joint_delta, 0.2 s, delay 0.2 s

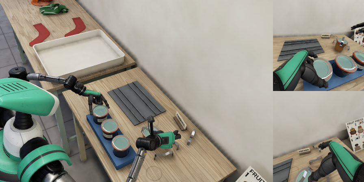R joints 63 76 -37 111 59 -52 93, 630 -314 193, 49 58 -65, 77 -64 0, 96, tips 15 -12 123, 24 105 124, 7 107 125, -10 40 66, -21 39 60. L joints 76 66 -62 128 73 -47 70, 489 65 118, -10 -66 -75, -99 12 2, 62, tips 15 5 125, 16 -99 125, 6 -45 63, -10 -42 56, -22 -41 52. Torso joints 158. Base. Camera -8 -814 1186, 48 56 -68, 78 -62 5

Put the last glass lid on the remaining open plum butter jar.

Rt500500500i500500500m500500500r500500500l500500500 L499503501499505501496502t500502500i500498500m500500500r500500500l500500500 B500500500
